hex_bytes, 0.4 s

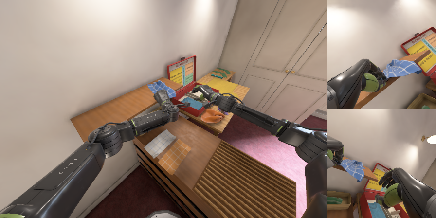R 199 384 589, -33 73 60, -22 -68 70, 29, tips 15 25 124, 21 69 125, 4 69 125, -13 69 121, -28 72 109. L -12 407 597, -18 67 72, 29 74 -61, 0, tips 15 -42 125, 22 -52 126, 4 -49 126, -13 -47 122, -27 -49 109. Base. Head -5 40. Camera 1450, 0 65 76, 100 0 0

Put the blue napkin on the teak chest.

800800800800800800B108008008008008008008008008008008008008008008007C07EE7C77F17FA804FFF800800800800800800800800800800800800800800800800800800800800
